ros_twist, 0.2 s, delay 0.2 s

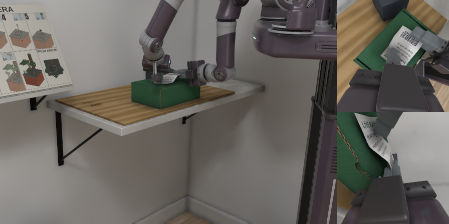R 416 -143 110, 80 -57 -18, 14 -11 98, 4. L 478 -80 104, -5 -71 -71, -100 8 -1, 0. Base. Camera 278 1430 434, 10 -95 -29, -99 -12 3

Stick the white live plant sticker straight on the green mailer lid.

right_twist: {linear: {x: 0.000, y: 0.000, z: 0.000}, angular: {x: 0.00, y: 0.00, z: 0.00}}
right_gripper: {position: 0.016}
left_twist: {linear: {x: -0.001, y: 0.003, z: 0.003}, angular: {x: 0.00, y: 0.00, z: 0.00}}
left_gripper: {position: 0.000}
cmd_vel: {linear: {x: 0.000, y: 0.000}, angular: {z: 0.00}}
